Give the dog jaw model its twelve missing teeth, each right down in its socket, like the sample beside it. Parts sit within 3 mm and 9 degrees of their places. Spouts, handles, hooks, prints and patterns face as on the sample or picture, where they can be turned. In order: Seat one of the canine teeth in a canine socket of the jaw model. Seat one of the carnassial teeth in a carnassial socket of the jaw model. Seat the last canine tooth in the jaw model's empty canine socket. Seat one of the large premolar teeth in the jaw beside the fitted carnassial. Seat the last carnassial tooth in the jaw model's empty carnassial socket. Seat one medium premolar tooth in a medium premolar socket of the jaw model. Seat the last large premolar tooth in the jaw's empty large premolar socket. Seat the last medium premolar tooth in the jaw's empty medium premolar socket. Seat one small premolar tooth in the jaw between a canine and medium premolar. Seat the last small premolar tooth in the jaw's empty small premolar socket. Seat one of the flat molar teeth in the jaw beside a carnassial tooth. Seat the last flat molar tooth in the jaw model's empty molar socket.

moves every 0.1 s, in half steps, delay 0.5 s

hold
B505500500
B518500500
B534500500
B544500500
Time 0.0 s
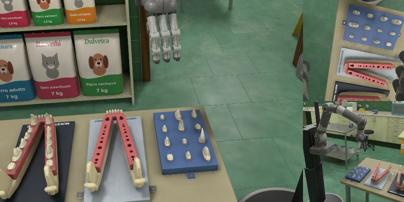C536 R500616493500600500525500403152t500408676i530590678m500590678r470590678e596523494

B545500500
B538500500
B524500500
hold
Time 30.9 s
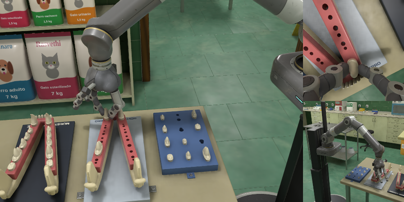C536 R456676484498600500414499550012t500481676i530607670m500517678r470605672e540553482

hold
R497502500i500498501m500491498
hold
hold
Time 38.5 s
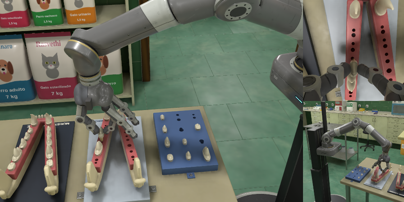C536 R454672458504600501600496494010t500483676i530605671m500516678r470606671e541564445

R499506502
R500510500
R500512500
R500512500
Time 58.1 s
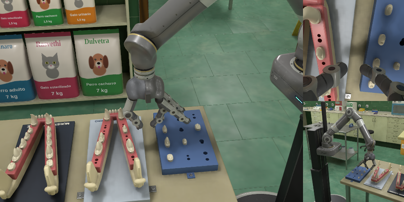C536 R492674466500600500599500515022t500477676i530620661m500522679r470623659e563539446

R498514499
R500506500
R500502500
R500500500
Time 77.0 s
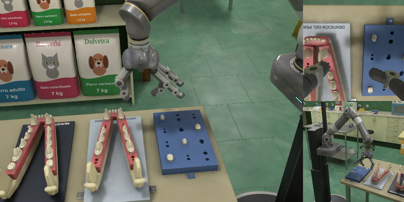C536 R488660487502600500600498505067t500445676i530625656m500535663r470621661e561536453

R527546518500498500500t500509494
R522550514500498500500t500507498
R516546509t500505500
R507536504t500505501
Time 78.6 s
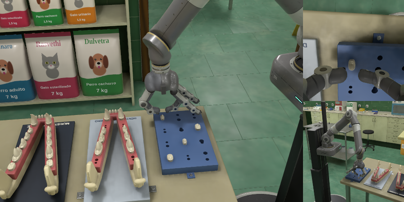C536 R504688497504600500599496509016t500478658i530624658m500517659r470620661e552542459

Ri500504496r500504496
Ri500504496
Rt500505500i500503497m500496500r500503497
Rm500495500
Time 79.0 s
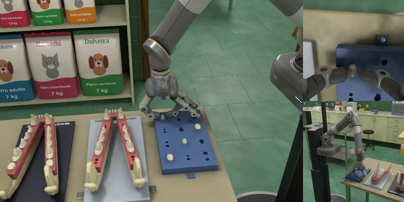C536 R504692497504600500599496509018t500478658i530621660m500519660r470622659e549545459

Rt500505500i500503497m500495500
Rt500504500m500495500
Rt500503500m500495500
Rt500504500m500495500
Rt500500499m500498499
Rt500501498i500501499m500497498r500501499
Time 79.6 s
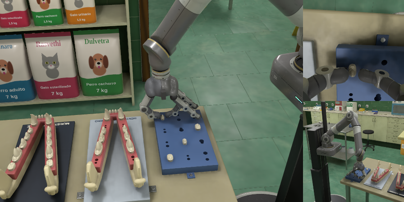C536 R504692497504600500600496509013t500481658i530621660m500517660r470621660e549545459

Ri500499501r500499500
R501494498t500503498i500498502m500496498r500498501
R501484498i500498501r500499501
R500468500
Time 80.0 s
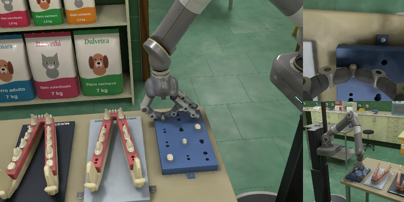C536 R504692497504600500600496509006t500483659i530621660m500513661r470620661e549545459

R500456500500496500500
R494442498500486500500i500495504r500501499
R490432494501474498500i500493505
R484436488501456498500
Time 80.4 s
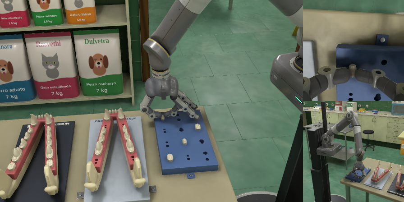C536 R504692497504600500600496509006t500483658i530619662m500513660r470616665e550545459

R478448486500438500500i500497502r500499501
R470464482498418499500
R466476478498404499500
R463490475500398500500i500499500r500500499
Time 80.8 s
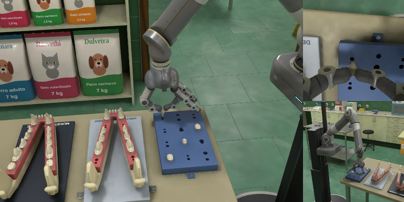C536 R503682496503600501599497514006t500483658i530617663m500513661r470617664e555539459

R461496474500394500500
R461500474498392499500
R461500474497392500500
R463500475497392500500
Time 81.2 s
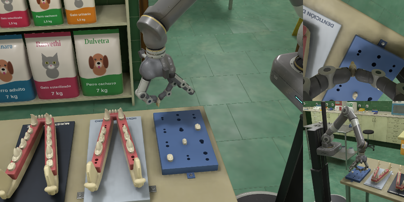C536 R498670493503600502582496557006t500483658i530611667m500513661r470616664e561533461

R463500475499392502500
R460500476499392502500
R462500477498394499500
R463500475498394499500
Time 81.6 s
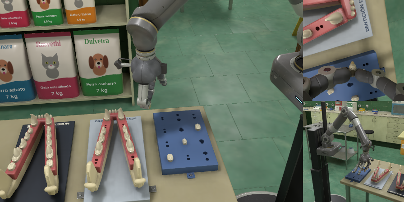C536 R490669488501600504514496599006t500483658i530610668m500513661r470611668e560533467

R464502477500396500500
R467506479500408500500e478518534
R473510482498424499500e478520531
R479518487497442500500
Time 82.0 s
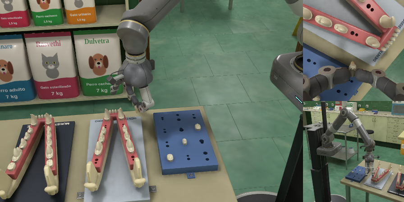C536 R481669482498600503436497576006t500483658i530610668m500513661r470611668e556535473

R487526491499460502500
R494524495500478500500
R497516500500492500500
hold
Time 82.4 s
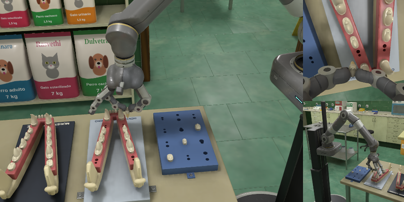C536 R473670477498600501400498509006t500483658i530610668m500513661r470611668e552539480

hold
hold
R500502497499500502500
R501504498
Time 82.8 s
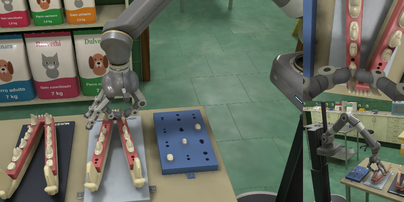C536 R470674475498600500403498476006t500483658i530610668m500513661r470611668e547543483

R503506500499498502500
R501508498
R500510500
R500512500
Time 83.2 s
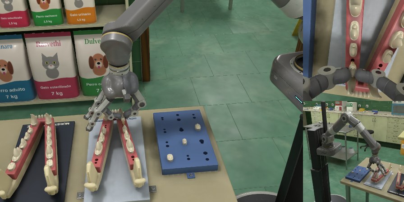C536 R470675475498600500403498476006t500483658i530610668m500513661r470611668e547544484

R500512500
R500512500
R500512500
R500514500
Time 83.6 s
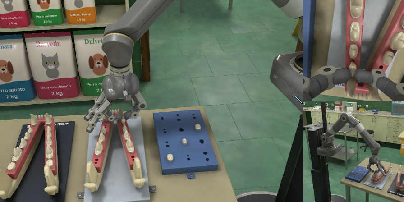C536 R470676475497600499403497475006t500483658i530610668m500513661r470611668e547544484

R501516498
R501516498
R500514500
R500514500
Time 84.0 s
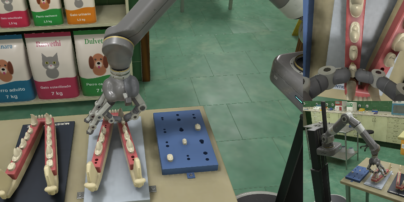C536 R470679475497600499403497475006t500483658i530610668m500513660r470611668e546545484

R500514500
R501516498
R500500500
hold
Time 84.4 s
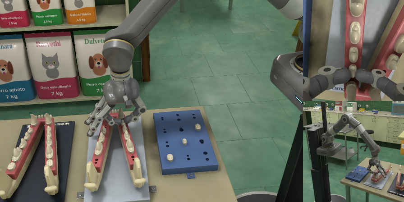C536 R470681475497600499403497475006t500483658i530610668m500513660r470611668e545546484

hold
hold
hold
hold
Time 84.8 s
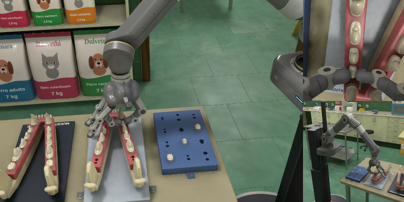C536 R470682475497600499403496475007t500483657i530610668m500513659r470611668e544547484

R501500498t500502500m500497499r500504497
Rt500501500m500499500r500501499
R500498500t500499500m500501500r500501500
R500496500t500497500m500503500
R500492500t500495500m500504500
R503486500i500503498m500506500r500504497
R510474498500502500500i500508494r500508494
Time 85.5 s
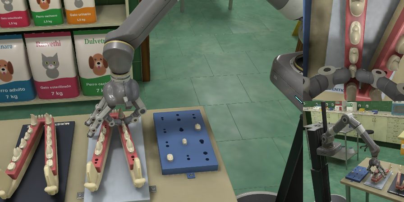C536 R470682475497600499403497475007t500483658i530610668m500513660r470610669e545546484

R524466494i500510493r500510492
R552466490500504500500i500509494r500510492
R580476485500508500500i500506496r500507494
R597488481500510500500i500504496r500504496
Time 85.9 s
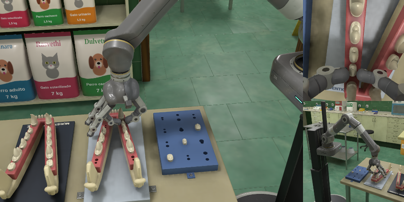C536 R470680475497600499403497475012t500480658i530610668m500516660r470611668e545546484

R604500479500510500500i500503497r500502498
R604512479501508498500r500504497
R604524479501508498500r500503497
R601536479500510500500r500503497
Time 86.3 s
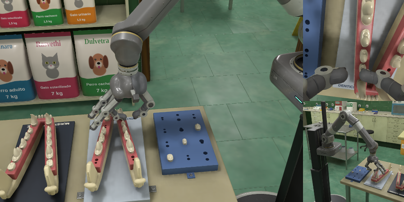C536 R478674473497600499403496477018t500478658i530621660m500520661r470621660e551539483

R594544481500510500500
R571550485500506497500
R545552491500504497500
R520546496
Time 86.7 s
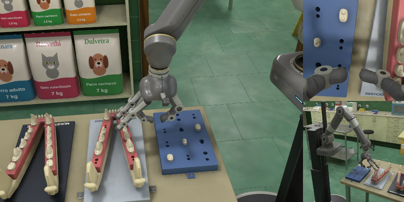C536 R501675468496600499401496484018t500478658i530624657m500520661r470623659e563529480

R506534500
R500522500
R498514499
hold
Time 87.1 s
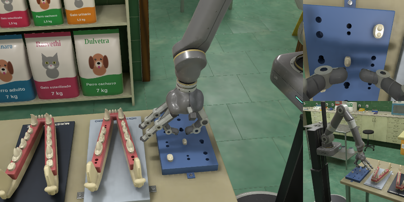C536 R519685464496600500401496490019t500478658i530624657m500520661r470624657e566527475

hold
hold
hold
Rt500504500m500495500
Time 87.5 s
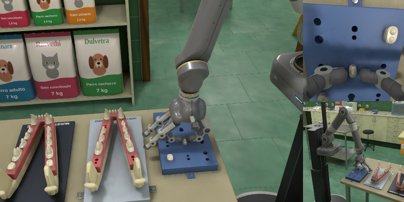C536 R520692464496600500400496491019t500478658i530624657m500520661r470624657e561532473

Rt500505500
Rt500505500m500494500
Rt500504500m500494500
Rt500504500m500494500
Rt500504500m500494500
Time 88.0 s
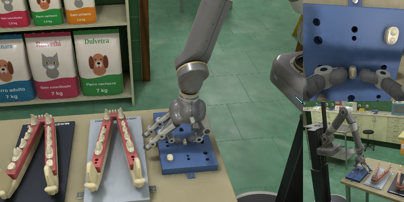C536 R520692464496600500400496491019t500478658i530624657m500520661r470624657e560532473

Rt500500499i500500501m500498498
Rt500501498i500495504m500496497r500495504
Ri500493506r500493506
R499494502i500493506m500497498r500493506
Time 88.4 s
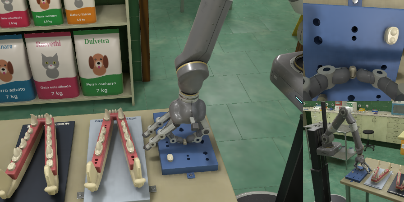C536 R520692464496600500400496491008t500483658i530624657m500514661r470624657e560532473

R499484502i500494505r500493506
R502468501i500493505r500493505
R500454500500502500500
R492438501500512500500i500495503r500498502
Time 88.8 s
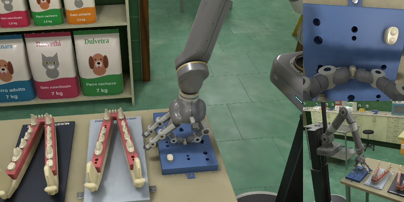C536 R520692464496600500400496491006t500483659i530624658m500512661r470624658e560532473

R483428504500524500500r500498501
R469432505500544500500
R458442506500562500500r500503498
R444458507500582497500
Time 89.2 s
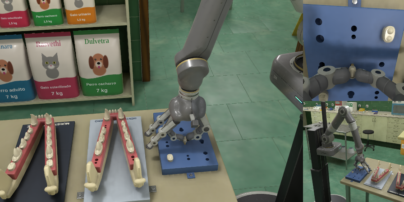C536 R520689464496600500400496491006t500483658i530615664m500512660r470615665e563530474

R434474509500596497500
R427488510500604500500
R424496511500608500500
R424500511500610500500
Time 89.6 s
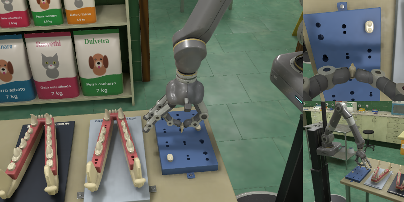C536 R517674465496600500401496511006t500483658i530611667m500512660r470609669e574523474

R424500511500608500500
R424500511502608501500
R426500512502610501500e455546469
R426500512499610502500e456548472
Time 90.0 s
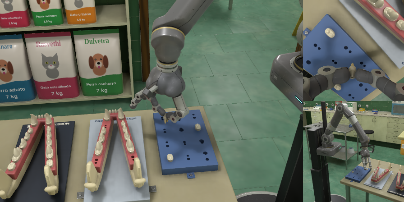C536 R503667467498600502432497573006t500483658i530611667m500512660r470615666e571525469

R426500512500608503500e455554469
R427502510502606501500
R428504509499604502500
R437510508499592502500
